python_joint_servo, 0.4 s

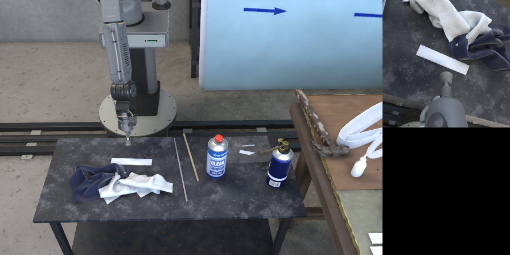R joints 0 64 5 93 20 -8 125, 644 39 637, 51 4 -86, 51 -82 27, 40. Torso joints 410. Base. Camera 1583 216 1630, -72 4 -70, 4 100 2
arm.servo_j([0.001, 1.113, 0.082, 1.623, 0.348, -0.133, 2.174])
arm.gripper.move(0.040)
torso.move(0.410)
base.move(0.000, 0.000, 0.000)

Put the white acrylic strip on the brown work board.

arm.servo_j([-0.183, 1.217, -0.161, 1.348, 0.441, 0.294, 2.260])
